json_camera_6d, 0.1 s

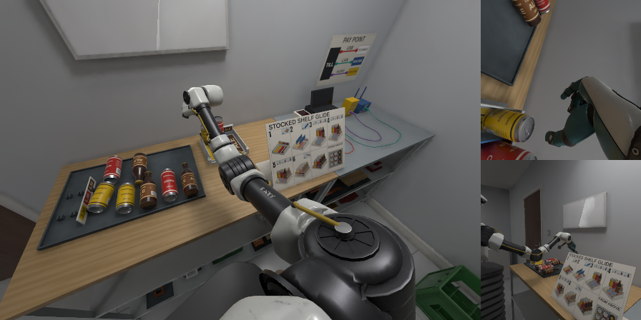R -216 -208 776, -3 6 100, -100 -2 -3, 46, tips 15 5 125, 15 88 126, 6 43 75, -10 41 65, -21 39 60. Base. Head -40 43. Camera 602, 2 -71 -70
{"arm": {"position": [-0.216, -0.208, 0.776], "rotation": [-0.013, 0.998, -0.058, -0.999, -0.015, -0.028], "gripper": 0.046, "thumb": [0.015, 0.005, 0.125], "index": [0.015, 0.088, 0.126], "middle": [0.006, 0.043, 0.075], "ring": [-0.010, 0.041, 0.065], "little": [-0.021, 0.039, 0.060]}, "base": [0.000, 0.000, 0.000], "head": [-0.698, 0.749]}

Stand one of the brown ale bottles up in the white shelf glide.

{"arm": {"position": [-0.219, -0.198, 0.772], "rotation": [0.006, 0.997, -0.077, -0.999, 0.003, -0.035], "gripper": 0.037, "thumb": [0.015, 0.013, 0.125], "index": [0.015, 0.080, 0.126], "middle": [0.006, 0.043, 0.075], "ring": [-0.010, 0.041, 0.066], "little": [-0.021, 0.039, 0.060]}, "base": [0.000, 0.000, 0.001], "head": [-0.696, 0.749]}
